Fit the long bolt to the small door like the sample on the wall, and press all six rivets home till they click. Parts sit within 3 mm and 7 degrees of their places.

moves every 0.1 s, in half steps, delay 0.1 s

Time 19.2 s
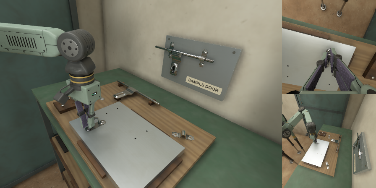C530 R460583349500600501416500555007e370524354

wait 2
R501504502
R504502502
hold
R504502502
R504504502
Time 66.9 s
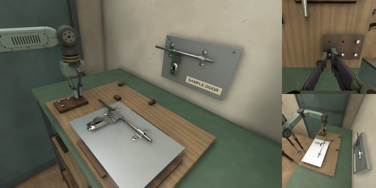C530 R432587402500600500427500432008e359532349

hold
hold
hold
R500496500
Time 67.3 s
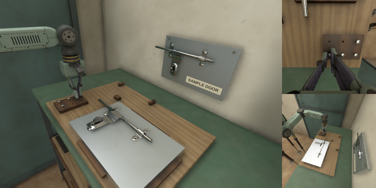C530 R431587402500600500427500432007e358532349

R500488500
R505474497
R513464494
R536462485
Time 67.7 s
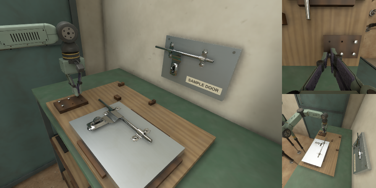C530 R433582401500600500427500432007e359530349

R565464472
R589472460
R602484451
R605494451
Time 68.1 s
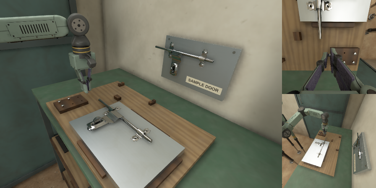C530 R448576395500600500427500432007e366526353

R607498450e572480530
R602502454
R594504457
R575512465
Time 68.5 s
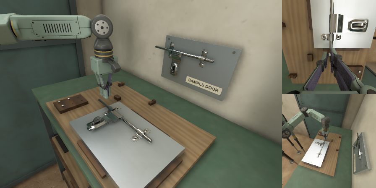C530 R470576384499600500427500432007e382522359

R547520477
R524522488
R508514497
hold
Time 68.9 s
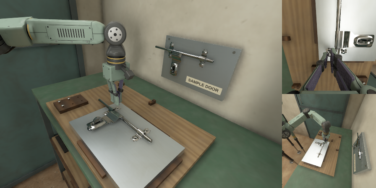C530 R480580380500600500427500432007e391522363

R500500500
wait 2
R500508500
R500516500
R500516500
